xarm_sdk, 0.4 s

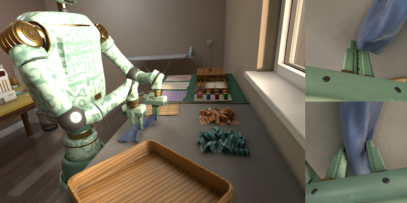R 320 34 21, 1 12 -99, 98 -18 -1, 33. L 391 127 30, -4 -17 -98, -98 21 1, 2. Base. Camera 670 -792 454, -28 90 -33, 96 27 -8
right.set_servo_cartesian([320.1, 34.1, 20.7, -179.6, -6.6, 79.6])
right.set_gripper_position(258)
left.set_servo_cartesian([391.2, 127.3, 30.2, 179.7, -10.0, -102.1])
left.set_gripper_position(12)
base.move(0.0, 0.0, 0.0)

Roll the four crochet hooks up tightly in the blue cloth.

right.set_servo_cartesian([320.0, 34.1, 20.6, -179.7, -6.6, 79.7])
left.set_servo_cartesian([381.6, 129.9, 34.1, 179.7, -10.4, -104.3])
left.set_gripper_position(0)
base.move(0.0, -0.1, 0.0)
